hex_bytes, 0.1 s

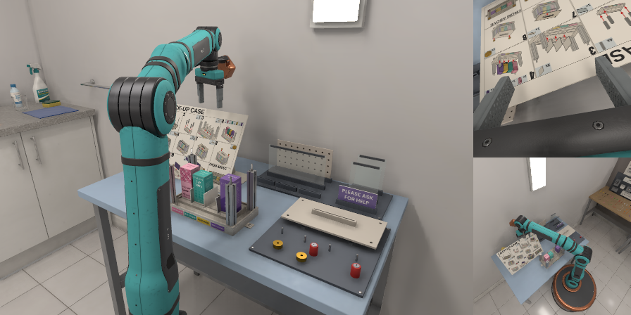R -102 252 1199, -1 100 5, -71 -4 70, 94. Base. Camera 1377, 0 37 93, 100 1 0

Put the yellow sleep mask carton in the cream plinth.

70990781C7F77F165225A800800800
